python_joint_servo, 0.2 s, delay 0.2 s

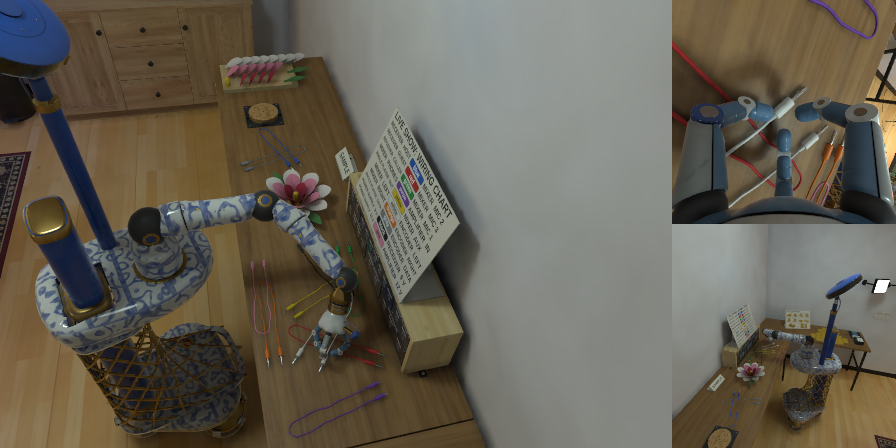R joints 10 85 -66 68 40 60 142, 389 -468 23, -44 -35 -83, -87 42 28, 28, tips 0 -22 133, 19 11 132, -19 11 132. Torso joints 582. Base. Camera -31 -1082 1430, 38 56 -74, 86 -52 5
arm.servo_j([0.178, 1.490, -1.156, 1.193, 0.699, 1.048, 2.478])
arm.gripper.move(0.028)
arm.move_thumb(0.000, -0.022, 0.133)
arm.move_index(0.019, 0.011, 0.132)
arm.move_middle(-0.019, 0.011, 0.132)
torso.move(0.582)
base.move(0.000, 0.000, 0.000)

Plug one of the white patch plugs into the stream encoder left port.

arm.servo_j([0.182, 1.505, -1.149, 1.185, 0.703, 1.040, 2.487])
